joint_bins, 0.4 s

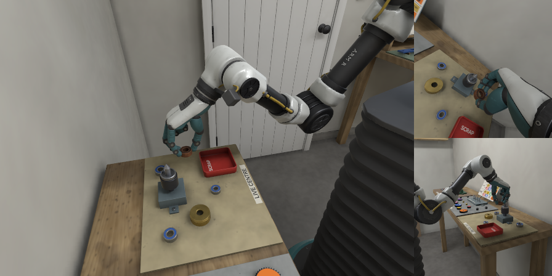R joints 18 15 111 5 -91 16, 506 -324 129, 3 -2 -100, 97 -24 3, 23, tips 15 28 124, 25 66 125, 6 65 124, -10 43 56, -22 42 51. Torso joints 418. Base. Camera 659 123 492, -35 -73 -58, -88 47 -5

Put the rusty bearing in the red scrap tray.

56 174 162 158 171 159 21 128 128 128 128 128 128 128 128 128 128 128 128 128 128 128 128 128 128 128
